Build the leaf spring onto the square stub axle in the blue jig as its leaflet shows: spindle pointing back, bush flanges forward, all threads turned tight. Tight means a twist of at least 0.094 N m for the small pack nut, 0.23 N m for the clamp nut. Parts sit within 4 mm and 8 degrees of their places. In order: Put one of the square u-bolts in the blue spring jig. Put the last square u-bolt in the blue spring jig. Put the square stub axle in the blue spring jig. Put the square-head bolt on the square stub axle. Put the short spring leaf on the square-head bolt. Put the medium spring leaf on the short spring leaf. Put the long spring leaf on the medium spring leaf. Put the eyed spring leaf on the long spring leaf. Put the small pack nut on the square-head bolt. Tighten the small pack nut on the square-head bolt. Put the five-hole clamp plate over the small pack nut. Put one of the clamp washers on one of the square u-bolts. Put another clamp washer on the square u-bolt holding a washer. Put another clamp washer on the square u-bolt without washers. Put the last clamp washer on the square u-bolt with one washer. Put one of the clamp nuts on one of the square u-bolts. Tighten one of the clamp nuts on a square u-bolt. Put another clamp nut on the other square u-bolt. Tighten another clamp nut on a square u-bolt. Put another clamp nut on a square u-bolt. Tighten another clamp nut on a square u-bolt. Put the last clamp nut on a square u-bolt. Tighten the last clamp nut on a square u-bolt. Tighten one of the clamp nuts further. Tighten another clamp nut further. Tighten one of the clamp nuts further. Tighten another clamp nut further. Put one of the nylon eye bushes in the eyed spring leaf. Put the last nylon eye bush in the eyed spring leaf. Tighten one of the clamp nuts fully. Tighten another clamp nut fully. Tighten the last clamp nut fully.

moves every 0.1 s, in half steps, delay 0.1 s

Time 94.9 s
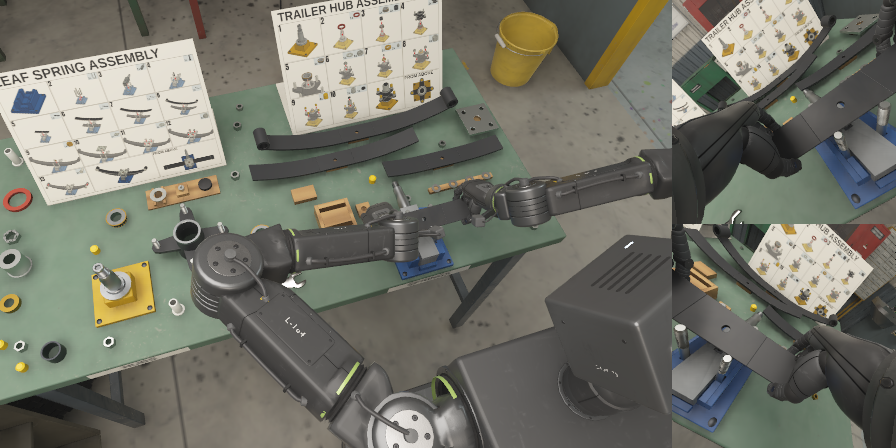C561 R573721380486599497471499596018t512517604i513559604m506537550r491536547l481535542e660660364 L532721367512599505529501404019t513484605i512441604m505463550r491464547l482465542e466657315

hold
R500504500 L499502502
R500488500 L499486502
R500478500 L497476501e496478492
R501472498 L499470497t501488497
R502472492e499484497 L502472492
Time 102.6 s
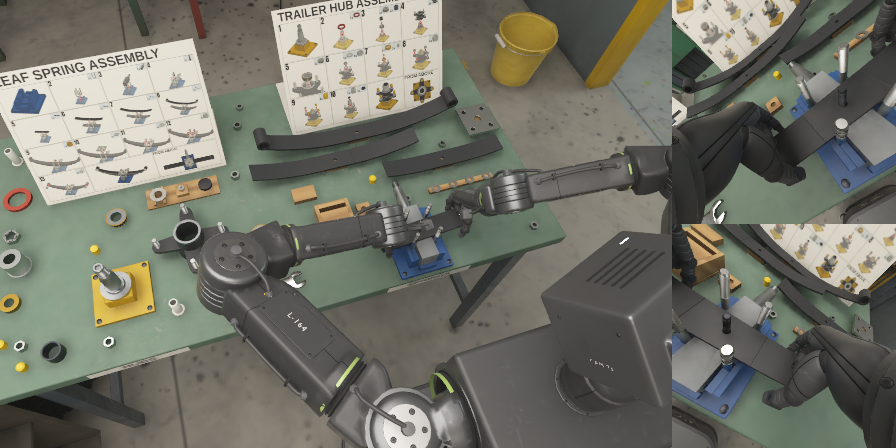C561 R573732379493597476471521593035t512506604i513571605m505537566r491534555l482533550e656662366 L532732367519597483528478407036t513494604i512428605m505463565r492466556l482467550e468660317

Rt500503500i500496500 Lt500502500i499505500
Rt500499500i500499500 Lt501498500i500503500
Rt500503500i500496500m500500499 Lt501493500i501506500m501500498r500500498l500500499
Rt501508499i501492499m500500497r500500498l500500498 Lt501486499i501511499m501500497l500500498
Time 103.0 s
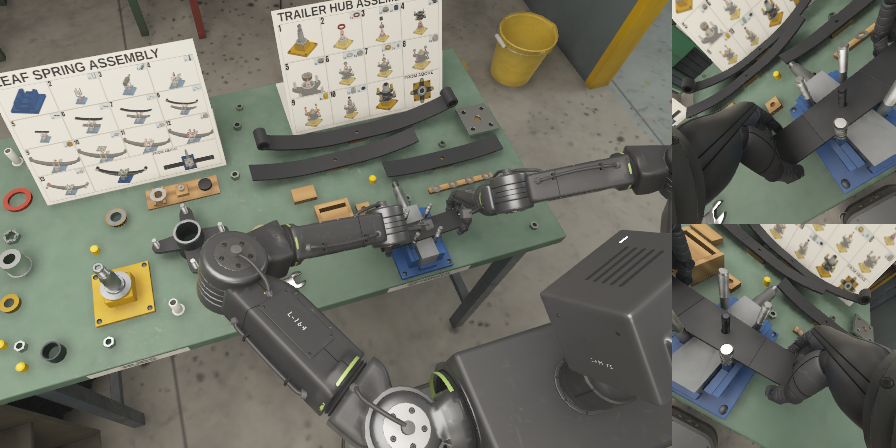C561 R573732380493597475471522593025t512513604i513566605m505537563r491534555l482533550e656662366 L532732367519597483528478407029t512491605i512435605m505464562r492466556l482467550e467660317

Rt501511499i501489499 Lr500500497
Rm500500497r500500497 Lt501486498i500510498m500500497l500500498
Rt501511498i501489499m500500497l501500498 Lt500498500i499495501m500500502r500500502l500500502
Rt500508498i500492499r500500498 Lt501498500i499493501r500500502l500500501
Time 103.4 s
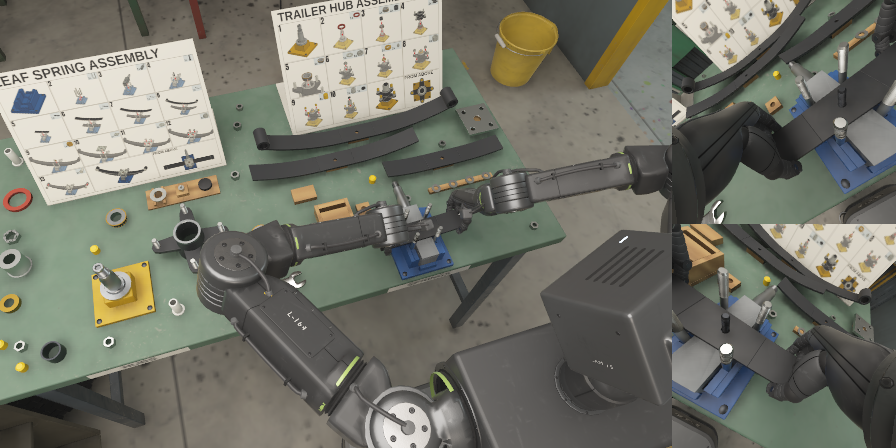C561 R573732380493597475471522593020t513517604i513561605m505537560r491534553l482533548e656662366 L532732367519597483528478407021t512486605i513442605m506463559r492466553l482467548e468660317

Rt500506499i500496500m500500497r500500498l501500498 Li499492501l500501502
Rt500505499i500499500r500500498l500500498 Lt502497500i500496500m499500503r500500501l500500501
Rt499504500r500501498l500501499 Li501500500m499500503
Rt499503500i500499500m500499500r500501499 Li500502500
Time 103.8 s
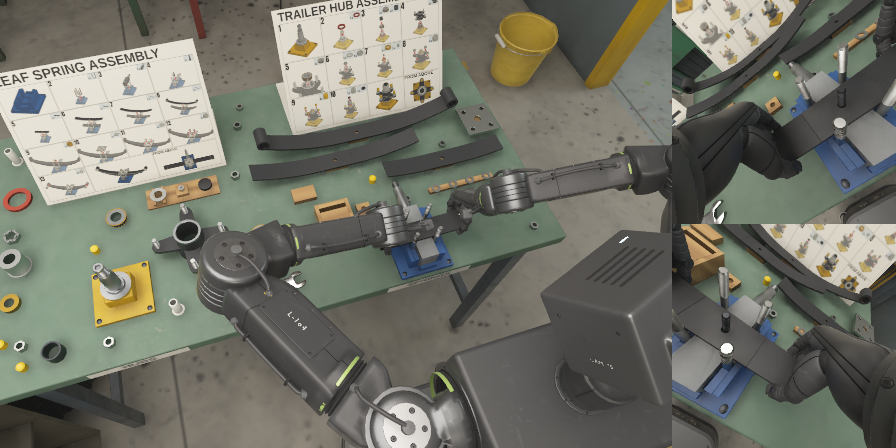C561 R573732379493597475471522593021t513515604i513560605m505538557r492534551l482533545e656662366 L532732367519597483528478407024t512485605i512434606m505463562r492466555l482467550e468660317

Rt500502500i500499500r500501500 Lt501501500i500499500m500500502
Rt500501500i500499500m500500501r500500501l500499500 Lt501508500i500493500
Rt500500499i500501500m500501500r500499500l500499500 Lt501512500i500491500
Rt500499500r500499500 Lt500510500
Rt500498500i500502500 Lt499505500m500499500
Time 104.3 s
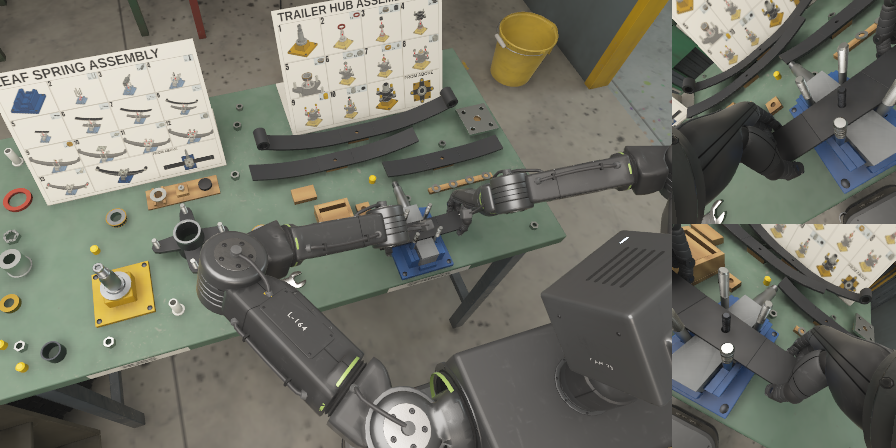C561 R573732379493597475471522593023t513514605i513561605m505537557r492534551l482533545e656662366 L532732367519597484528478407031t513491605i513430606m505464564r492466556l482467550e467660317

Rt500498500i500503500 Lt499501500
Rt500495500i500507500m500500501r500500501l500500501
Rt500492500i500510500m500499503r500500502l500500502 Lm501500500
Rm500499504l500500503
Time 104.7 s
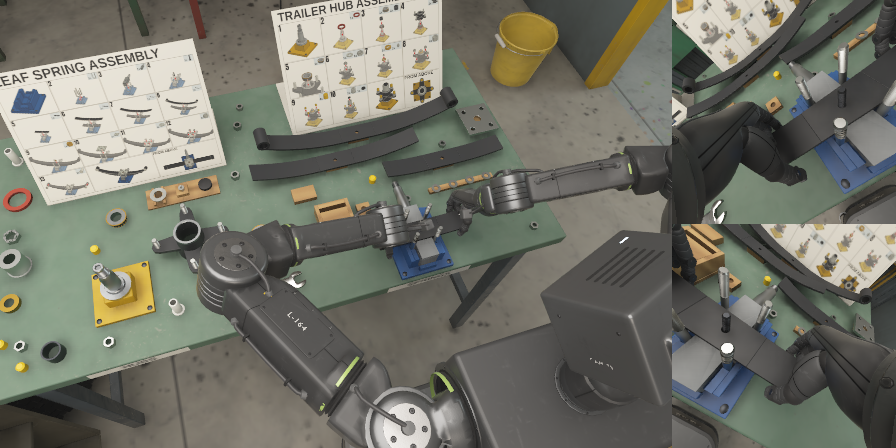C561 R573732379493597475471522593027t513511604i513565605m505538557r492534551l482533545e656662366 L532732367519597483528478407038t513496605i513426606m505463563r492466556l482467550e468660317

Rt500496500i500505500m500499505r500500502l500500503
Rm500499505r500500502
Rm500500505
Rm500501504r500500502l501500501
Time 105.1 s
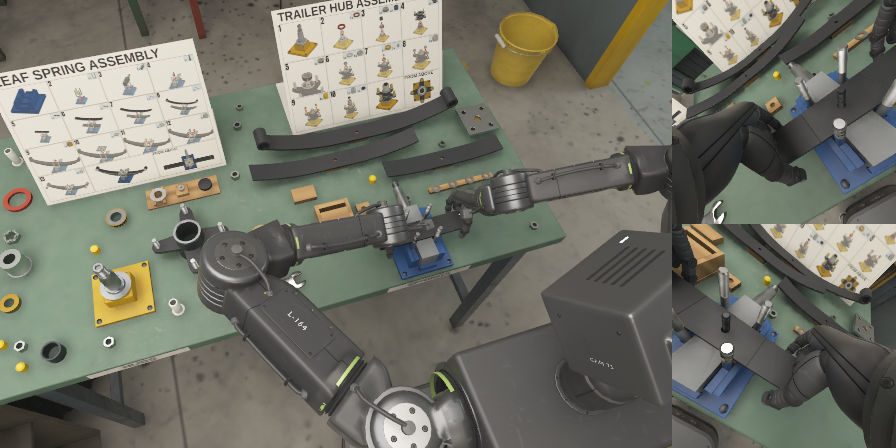C561 R573732379493597475471522593037t513505605i513573605m505536560r492534553l482533548e656662366 L532732367519597483528478407038t513496605i513426606m506463563r492466556l482467550e468660317

hold
Lm499500500
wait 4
Rm501501500
Lm500499500
hold
Rm500501500
hold
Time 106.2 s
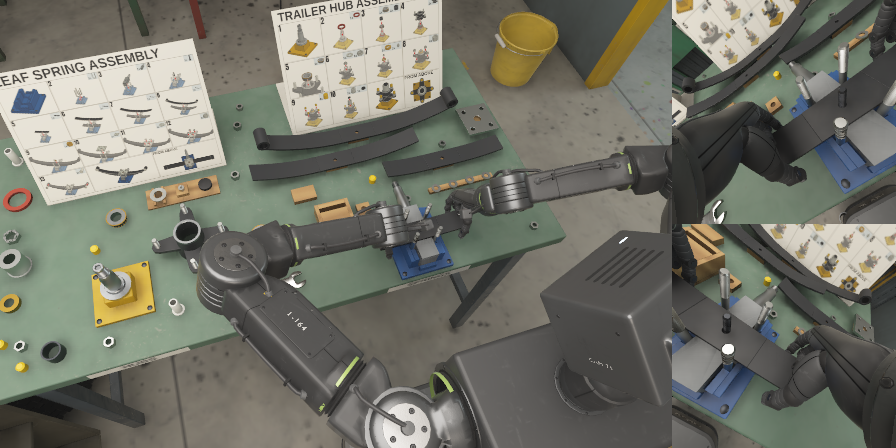C561 R573732379493597475471522593037t513505604i513573605m506537563r492534555l482533550e656662366 L532732367519597483528478407038t513496605i513426606m505463562r492466556l482467550e468660317

hold
hold
Rm500499500 Lm501500501
hold
hold
Rm499500500 Lm500500501
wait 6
Lm499500501
Rm501500500
hold
Lm500500501
hold
Rm500499500
hold
Lm501500500
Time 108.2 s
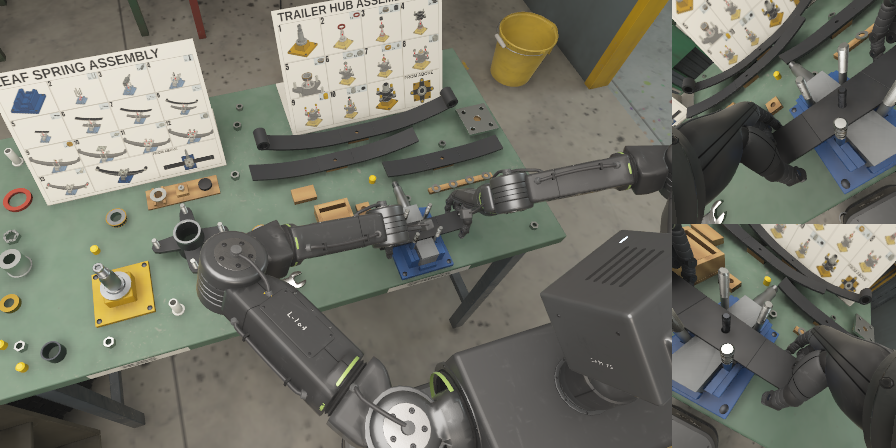C561 R573732380493597475471522593037t513505604i513573605m506536562r492534555l482533550e656662366 L532732367519597483528478407038t513496605i513426606m505464563r492466556l482467550e468660317

hold
hold
Lm500500499
Rm500500501
hold
Rm499501501
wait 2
R507490511t499502500i500497500m501500500 L501486509t500497500i500502500
R516478528t500507500i501492500m501500498r500500499l500500499 L505472525501498498500r500500499
